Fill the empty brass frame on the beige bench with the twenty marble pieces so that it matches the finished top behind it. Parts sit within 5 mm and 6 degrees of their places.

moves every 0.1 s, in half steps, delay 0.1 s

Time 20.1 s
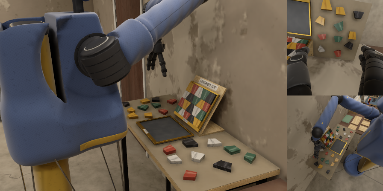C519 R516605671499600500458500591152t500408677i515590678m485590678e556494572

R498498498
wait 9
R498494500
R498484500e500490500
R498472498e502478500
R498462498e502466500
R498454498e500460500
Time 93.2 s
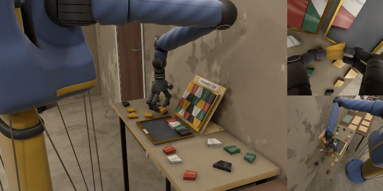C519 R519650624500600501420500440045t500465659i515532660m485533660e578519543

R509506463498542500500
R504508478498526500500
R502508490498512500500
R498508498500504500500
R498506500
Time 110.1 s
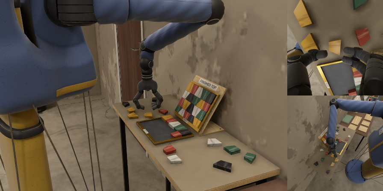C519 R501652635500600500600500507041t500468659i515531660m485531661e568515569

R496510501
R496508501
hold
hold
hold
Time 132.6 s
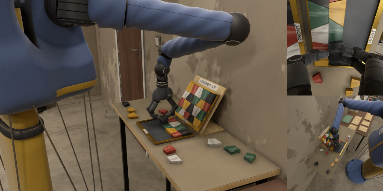C519 R520653603499600500406499465035t500471659i515528660m485528660e580530523

hold
hold
hold
R498506502
R498514502
R498514502
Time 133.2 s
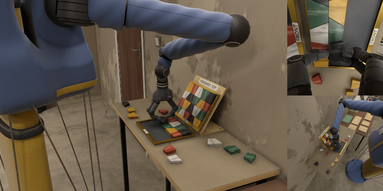C519 R520656604499600501406499465035t500471659i515528660m485528660e580531522

R498508500
R500506500
R500506500
R500504500
R498502500
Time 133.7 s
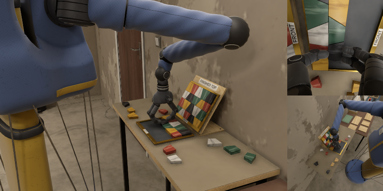C519 R520658603499600501406499465035t500471658i515529661m485529660e580533522

R498500500
hold
hold
R498498500498500500500t500503499i500497499m500497499
R498496500t500500501i500499500m500499500
R498490502t500498500i500502500m500502500
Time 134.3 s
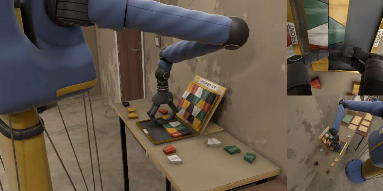C519 R520658603500600500406500465035t500471659i515529661m485529661e580533523

R498480498t500499500i500501500m500501500
R499470485t500497500i500503500m500503500
R498464469t500498500e509474467
R500468441e510476439
R504476411i500500499m500500499e508482408
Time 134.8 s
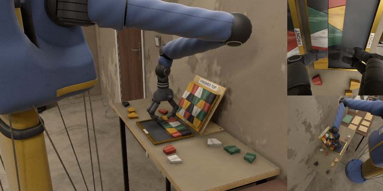C519 R521652597500600500406500465041t500468659i515531661m485531661e581528516

R503486384500498500500e504488380
R505490366e498484359
R504496358
R506496360
R503498366e470482343
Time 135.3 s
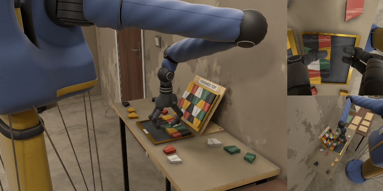C519 R522650562500600501407500464040t500468659i515531660m485531660e579525479

R503498372e465468350
R505498376498498500500e455470348
R506496381e442478343
R502498388e434482352
R502502400e434480370
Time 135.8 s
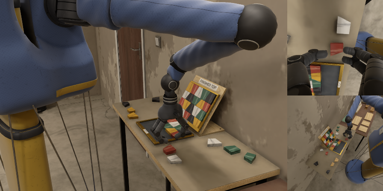C519 R524650529500600500407500463040t500468659i515531660m485531660e566518440

R501504423e443482399
R500508449e459490432
R500510471e475494462
R500510488
R498510498
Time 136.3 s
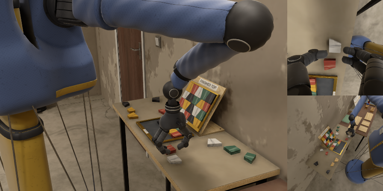C519 R525652516500600500407500464040t500468659i515531660m485531660e558516426

R496510499
R498506500
hold
hold
hold
R498510502
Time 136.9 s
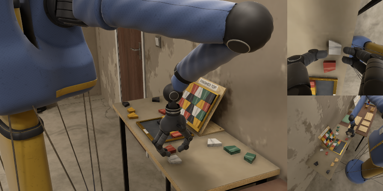C519 R525654516500600500407500464040t500468659i515531660m485531660e558517426

R500526502
R500530500
R498524500t500505500i500496500m500496500
R498516502i500495500m500495500
R496508499t500505500
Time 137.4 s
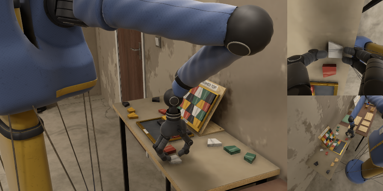C519 R525661516500600500407500464037t500470659i515529660m485529660e559520429

Rt500499500i500500501m500500501
Rt500502498i500499499m500499499
Rt500504498i500497499m500497499
Rt500503498i500498499m500499499
R498500502
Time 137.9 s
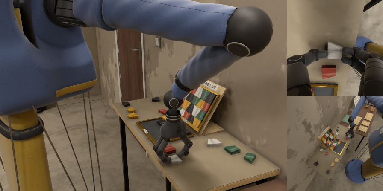C519 R525661516500600500407500464036t500470658i515528659m485528659e559520428

Rt500503499m500498500
R498498502
R498494502
R498490502
R498478502
R497468504t500504498i500497499m500497499
R495462513t500505498i500496499m500496499
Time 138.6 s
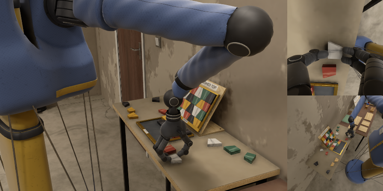C519 R525659516500600500407500464036t500470658i515528660m485528660e558518427

R492458529
R490462559500500500500t500506498i500495499e534498554
R490472588m500495498
R488484610i500494498
R484490619
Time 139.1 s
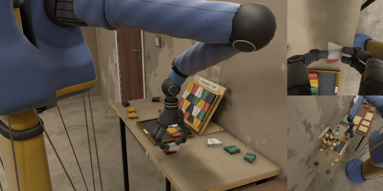C519 R524650531500600501407500464035t500471659i515528660m485528660e569520447

R483494623
R483496625
R483496627500502500500
R483496633
R482498639e517512648
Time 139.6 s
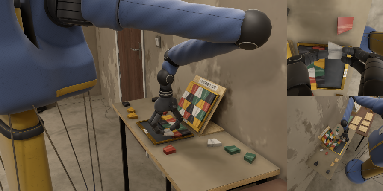C519 R520650564499600500407500465035t500470659i515528660m485528660e581526488

R482498641e509506647
R482496639e499508638
R483496637e493506627
R483498625e488494620
R487498605e485488603
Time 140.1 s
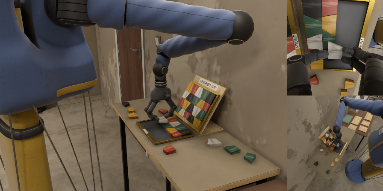C519 R516650602499600500407499464035t500470659i515528660m485528660e580527527

R489502577502502498500e489496567
R492506549
R495508524
R498508510
R497508504
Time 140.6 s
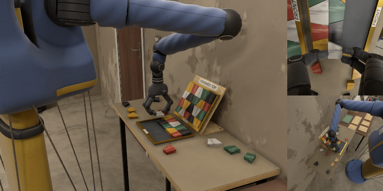C519 R515652617500600500406500465035t500470659i515528660m485528660e578527539

R498506502
R498504500
hold
hold
hold
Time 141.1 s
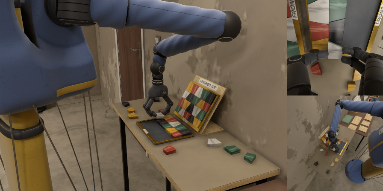C519 R515654617500600501406500465035t500470659i515528660m485528660e578528539

R498506498
R498514498
R499514496
R499510496
R500506498
R500506500
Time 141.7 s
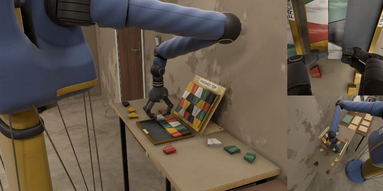C519 R515657616500600500406500465035t500470659i515528660m485528660e577531538

R500504502
R500504502
hold
hold
Rt500505498i500495498m500495498
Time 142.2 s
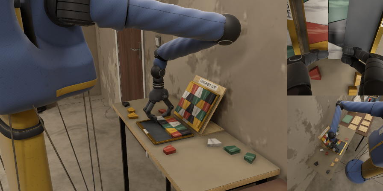C519 R515659616500600501406500465035t500471659i515528660m485529660e577532538

R500496500t500502499i500498499m500498499
R500488500t500499500i500501500m500501500
R498480498
R500470488t500497500i500502500m500502500
R506466473t500494500i500505500m500505500
R513468447500502502500e515472444
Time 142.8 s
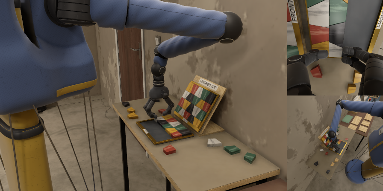C519 R516653614500600501406500465040t500468659i515531660m485531660e579528534

R521476425498504502500e519478418
R533484405500506500500e519482387
R543490390
R552494386500504500500
R557498387
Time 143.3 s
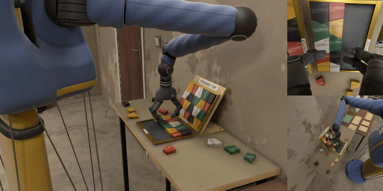C519 R527650588500600501405500469047t500465658i515534660m485534660e582523505

R563498392498502500500e492480360
R566498397e485478362
R572496404e478476365
R580498406e471480370
R587496411e467478379
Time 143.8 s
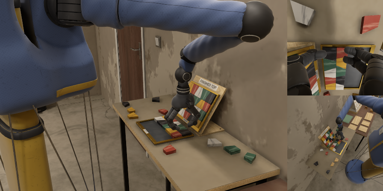C519 R546650561500600501405500470047t500465658i515534660m485534660e578517468

R590498416e465482389
R595496421498498500500e466482403
R598496428498496500500e469486422
R605496435500494498500e472484437
R606498442500494498500
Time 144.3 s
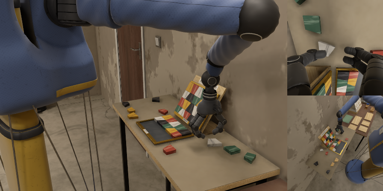C519 R573650540499600500406499467047t500465659i515534660m485534660e569512445

R593498453500496498500
R572500466498496498500
R549504477
R527508487500498498500
R511510494
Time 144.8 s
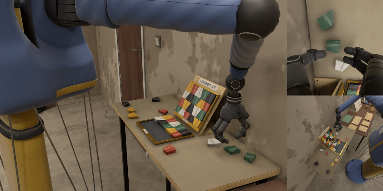C519 R591651531499600500407500464047t500465659i515534660m485534660e567512440

R502510498
R500508502
R498506502
hold
hold
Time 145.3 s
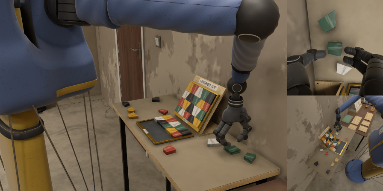C519 R591654531500600501407500464047t500465659i515534660m485534660e567513440

hold
R498512500
R500526502
R500532502498502500500
R498526502t500503500i500495500m500496500e509508518
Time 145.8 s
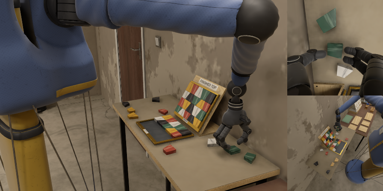C519 R592659532500600500407500464047t500465659i515534660m485534660e568515443

R496516499500500500500t500504500m500495500
R498506500i500495500m500495500
R498500500t500501500i500499500m500499500
Rt500504499i500497499m500497499
hold
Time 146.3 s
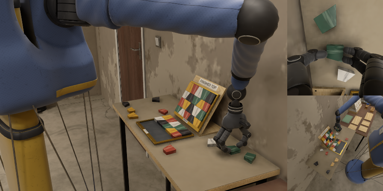C519 R592661532500600500407500464042t500467659i515531660m485531660e569515444

hold
R498496500
R496490499
R496478501
R496468501
R487458505t500505498i500496499m500497499
R471456513
